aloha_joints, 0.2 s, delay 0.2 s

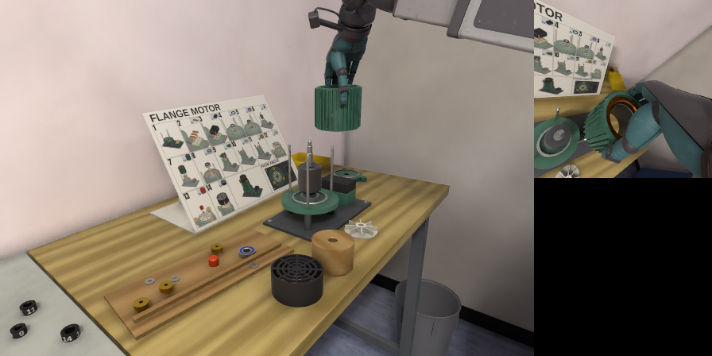R joints 16 105 81 -20 -74 34, 653 -227 1110, 0 0 -100, 65 -76 0, 93, tips 15 -6 123, 21 110 115, 4 106 122, -13 108 118, -28 101 98. Torso joints 667. Base. Camera 296 501 1194, 58 -74 -33, -80 -60 -4
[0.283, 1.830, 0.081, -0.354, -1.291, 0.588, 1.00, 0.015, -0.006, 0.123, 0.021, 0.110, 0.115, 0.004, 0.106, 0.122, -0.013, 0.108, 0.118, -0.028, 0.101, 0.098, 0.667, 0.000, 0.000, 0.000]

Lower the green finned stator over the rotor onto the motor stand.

[0.187, 1.830, 0.075, -0.268, -1.247, 0.446, 0.90, 0.014, 0.040, 0.119, 0.019, 0.087, 0.120, 0.005, 0.089, 0.124, -0.011, 0.100, 0.121, -0.028, 0.101, 0.098, 0.668, 0.000, 0.000, 0.000]
